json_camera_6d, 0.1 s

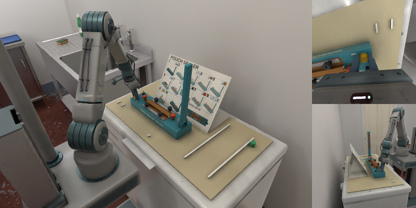R -116 -45 1251, 21 74 63, -49 -48 73, 25. Base. Camera 764, -6 -81 -58
{"arm": {"position": [-0.116, -0.045, 1.251], "rotation": [-0.846, 0.462, -0.266, -0.491, -0.481, 0.726], "gripper": 0.025}, "base": [0.000, 0.000, 0.000]}

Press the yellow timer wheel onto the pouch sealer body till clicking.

{"arm": {"position": [-0.116, -0.047, 1.250], "rotation": [-0.846, 0.462, -0.266, -0.491, -0.482, 0.725], "gripper": 0.013}, "base": [0.000, 0.000, 0.000]}
